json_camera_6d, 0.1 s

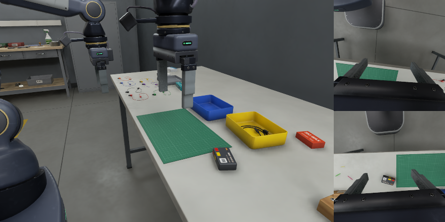R 15 -38 444, 2 92 39, -40 -35 85, 110. L -216 -88 689, 2 92 39, -40 -35 85, 110. Camera 346, -2 -92 -39
{"right": {"position": [0.015, -0.038, 0.444], "rotation": [-0.917, 0.171, -0.361, -0.399, -0.346, 0.849], "gripper": 0.110}, "left": {"position": [-0.216, -0.088, 0.689], "rotation": [-0.917, 0.171, -0.361, -0.399, -0.346, 0.849], "gripper": 0.110}}

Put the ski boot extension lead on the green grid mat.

{"right": {"position": [0.016, -0.039, 0.444], "rotation": [-0.917, 0.171, -0.361, -0.399, -0.346, 0.849], "gripper": 0.110}, "left": {"position": [-0.216, -0.089, 0.689], "rotation": [-0.917, 0.171, -0.361, -0.399, -0.346, 0.849], "gripper": 0.110}}
